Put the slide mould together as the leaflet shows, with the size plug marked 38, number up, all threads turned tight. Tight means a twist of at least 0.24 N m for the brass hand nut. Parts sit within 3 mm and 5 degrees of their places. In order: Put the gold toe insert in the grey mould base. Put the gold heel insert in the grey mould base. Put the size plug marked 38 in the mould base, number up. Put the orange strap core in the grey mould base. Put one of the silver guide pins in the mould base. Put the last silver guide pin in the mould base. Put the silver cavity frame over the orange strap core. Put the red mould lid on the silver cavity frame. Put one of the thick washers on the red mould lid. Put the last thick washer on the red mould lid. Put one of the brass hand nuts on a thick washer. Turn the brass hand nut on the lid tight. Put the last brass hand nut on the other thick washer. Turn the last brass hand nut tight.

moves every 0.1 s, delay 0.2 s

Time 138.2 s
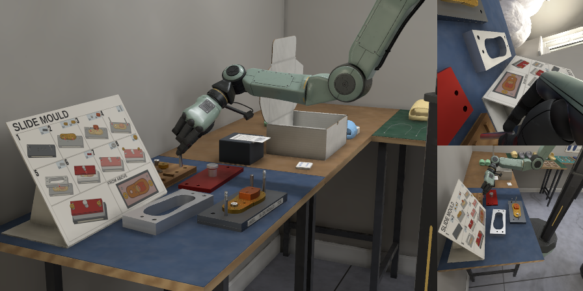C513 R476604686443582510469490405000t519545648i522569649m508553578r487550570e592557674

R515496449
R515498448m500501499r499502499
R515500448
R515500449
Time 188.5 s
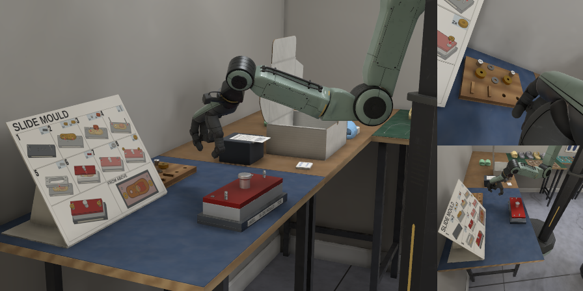C513 R491605672500600501440499580030t522521633i522589632m508553590r486549579e596567657

R466516483499492500500t500502499i500497500
R462516503499492501500
R467512525499492501500t500502500
R475507541500493501500t500501500
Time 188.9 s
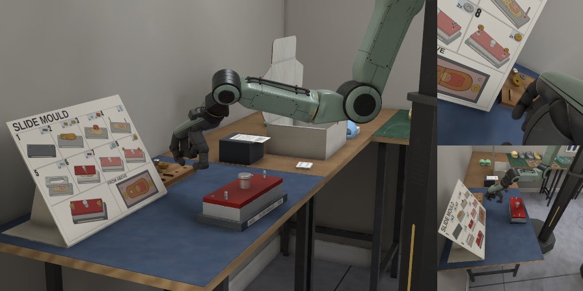C513 R480612660500600500432500573024t522526628i522585631m508553590r486549579e588564654

R480504549500493501500t500503500i500497499m500500497r500500498
R482502550500493501500i500499500m500500499r500500501
R483502551500494501500i500499500r500500501
R483502551500494501500i500501500m500500502
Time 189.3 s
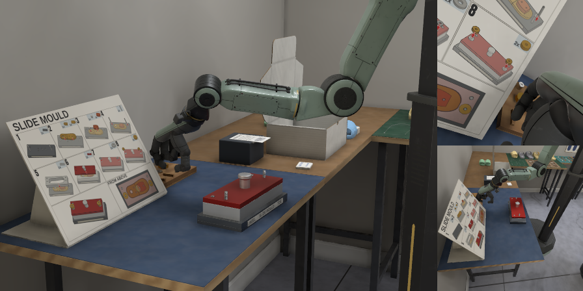C513 R466616677501600500423501563020t522528628i523582630m508553588r486549578e577560661

R483503550500495501500i500501500m500500501
R485504548500496501500
R489509535501497501500
R494513520
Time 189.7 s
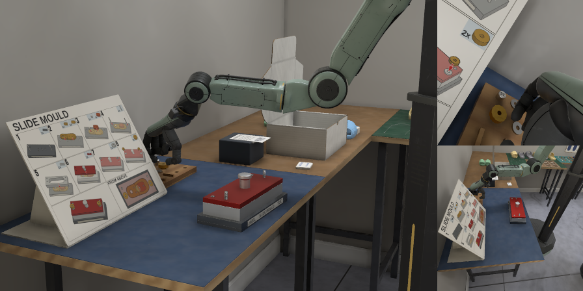C513 R458618698501600499418501557019t522529628i523583630m508553590r486549580e569555670

R498509509
R501503504500500501500
hold
hold
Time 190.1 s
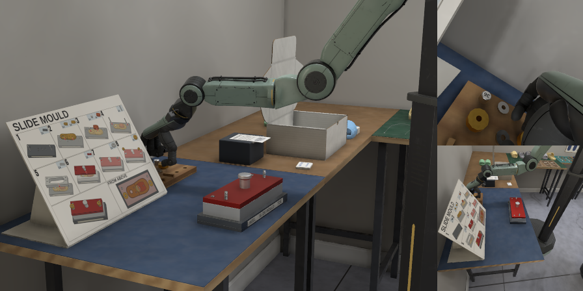C513 R456622705500600500416500555019t522529628i523583630m508553590r486549580e567553673

R500499501
hold
hold
R499499501
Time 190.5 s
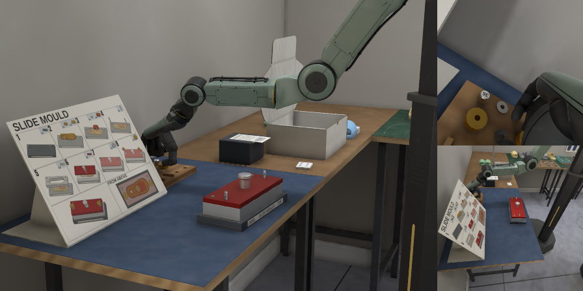C513 R456622705500600500416500555019t522529628i523583630m508553590r486549580e567553673

hold
hold
hold
R501506500
R502512499
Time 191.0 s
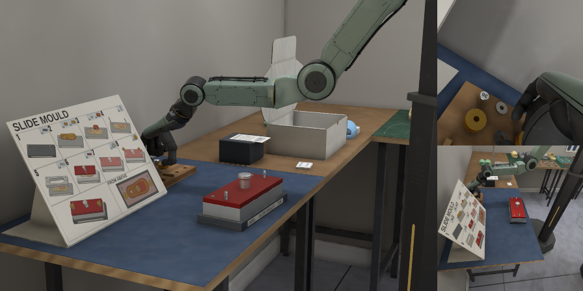C513 R456622706500600500416500555019t522529628i523583630m508553590r486549580e567553673

R502513500
R500510500
R500506500
hold
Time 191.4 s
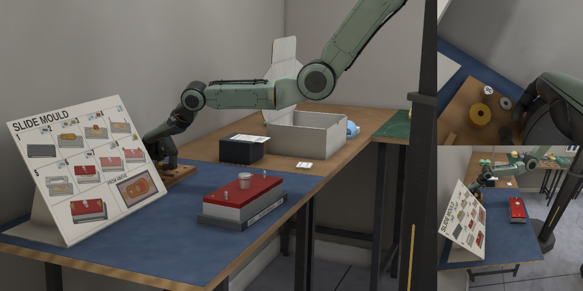C513 R456626706500600500416500555019t522529628i523583630m508553590r486549580e566553673

hold
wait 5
Rt500503500i500497500
R499500501t500505500i500495500
hold
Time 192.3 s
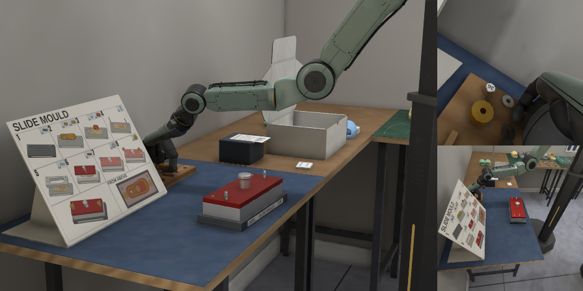C513 R456627706500600500416500555019t522529628i523583630m508553590r486549580e566553673

R500500500i500495500
Ri500495500
Rt500501500i501495500
Rt500502500i500495500
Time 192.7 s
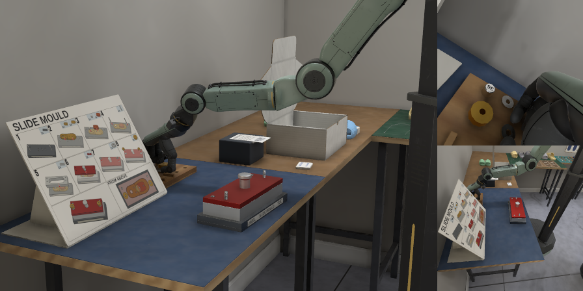C513 R456627706500600500416500555011t522534629i523577630m508552590r486549580e566553673

Rt500503500i500495500
Rt500504500i500495500
Rt500500499i500499499
Rt501503498i501498498m500500497r500500497
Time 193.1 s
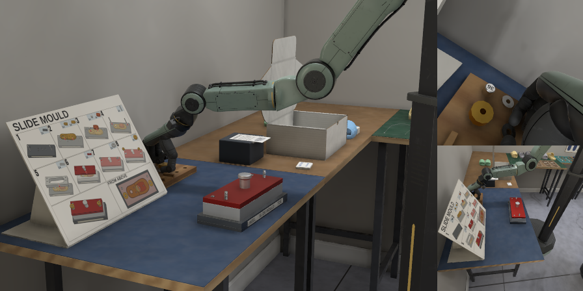C513 R456627706500600500416500555007t522536629i524572631m508552590r486549580e566553673

Ri501498498m500500496r500500496
Rt500504499i500497499
R500499500m500500496r500500497
R502491497500499500500m500500496r500500497
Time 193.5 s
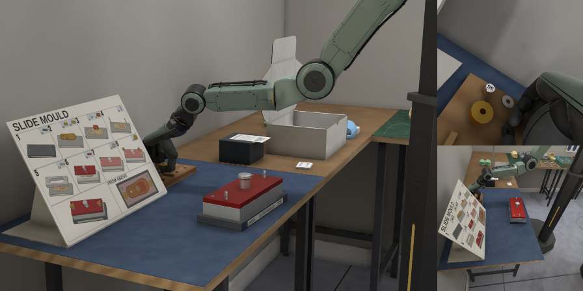C513 R456627706500600500416500555007t522536629i524572630m508553587r486549577e566553673

R504483491m500500496r500500497
R512483476500497500500m500500496r500501497
R520489462500495500500
R523492455500494500500t501503498m500501497r500501497
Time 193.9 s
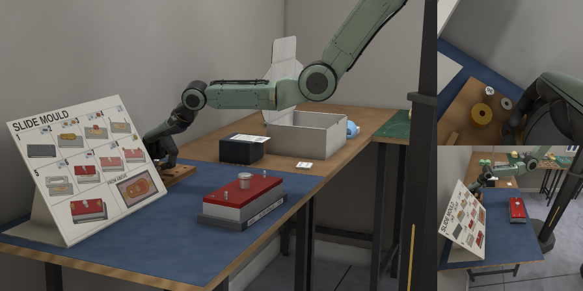C513 R457622703500600500416500554007t522536629i524572630m508553582r486549573e571556670

R523493454500493499500
R524494453500493499500
R524494453500492499500
R524493453499491499500
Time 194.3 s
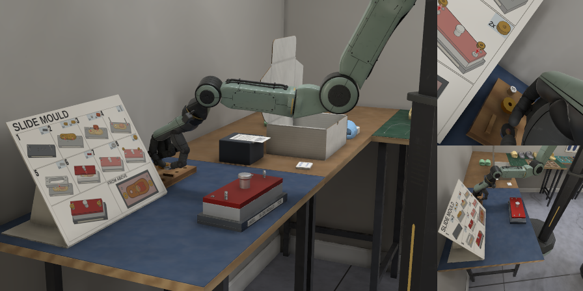C513 R468618683499600501411499545007t522537629i524572631m508554578r486550570e584563663

R523493453499491499500
R523493453499491499500
R524493453499491499500
R524493454499491500500
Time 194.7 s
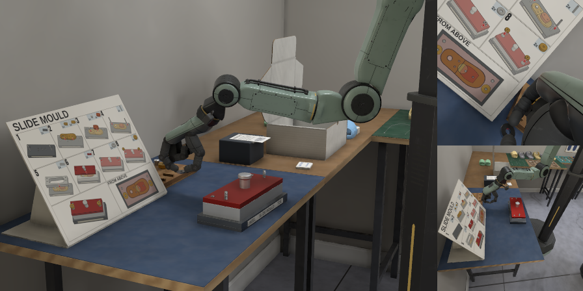C513 R478615663500600501406499533007t522537629i524572631m508554578r486550570e596566658

R523493454500491500500
R523493453500492499500
R524494452499492499500
R523493453499492499500
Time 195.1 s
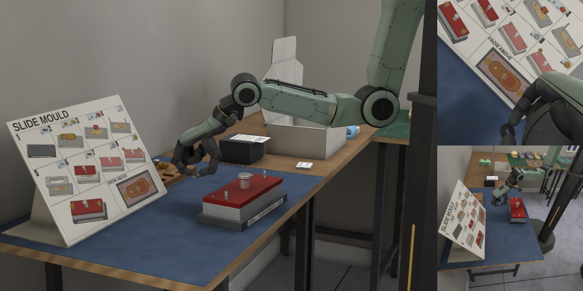C513 R488612645499600501403499522007t522537629i524572631m508554578r486550570e603568657

R523493453499493499500
R523493454499494499500
R522495458499495499500
R515500469499496499500
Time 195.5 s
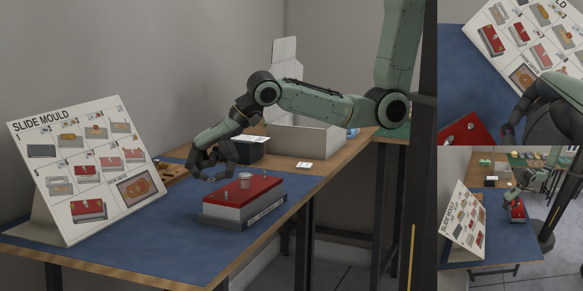C513 R500609622500600501401499510007t522537629i524572631m508554578r486550570e609569655

R509506481
R504505492
R501502498
hold
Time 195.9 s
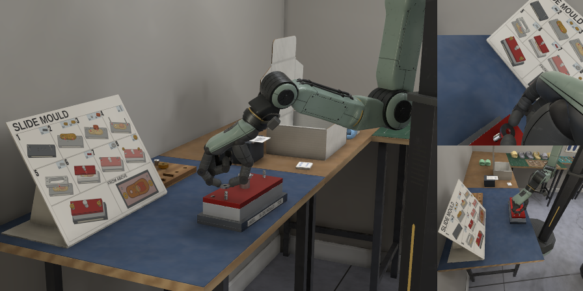C513 R506609611500600501400500506007t522537629i524572631m508554578r486550570e610569654

hold
R500502500
R500505501
R500505501
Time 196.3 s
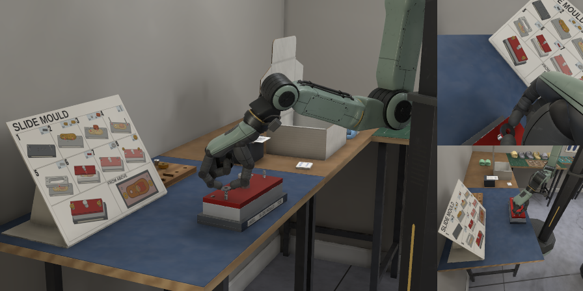C513 R506610611500600500400500506007t522537629i524572631m508554578r486550570e610569654

R500504500
R500502500
hold
hold
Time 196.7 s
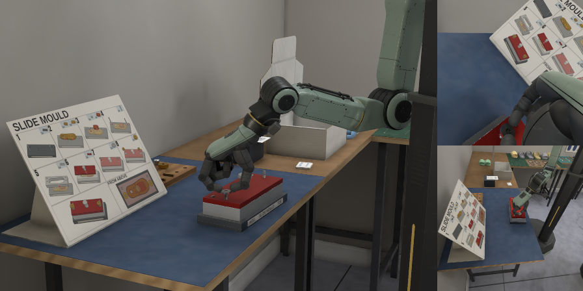C513 R506612611500600500400500506007t522537629i524572631m508554578r486550570e611569654

R500504500
R500508500
R500509501
R500508501
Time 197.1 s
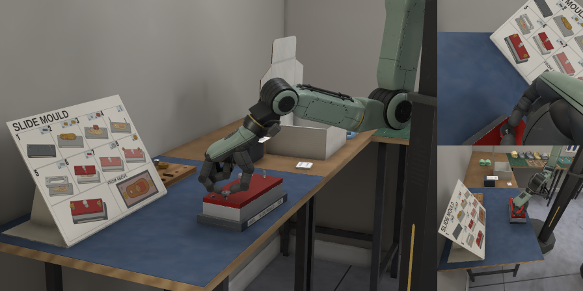C513 R506613611501600500400501506007t522537629i524572631m508554578r486550570e611569654

R500505500
hold
R500501500
Rt500502499r500501500
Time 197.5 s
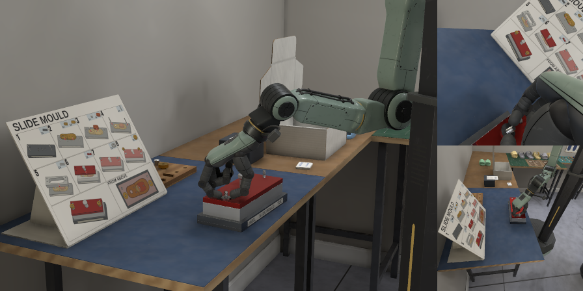C513 R506615611500600500400500506007t523537629i524572630m508554578r486550570e611569654

Rt500501499i501498499
Rt500501500i500499500r500500501
Rt500499500i500501500r500499500
hold
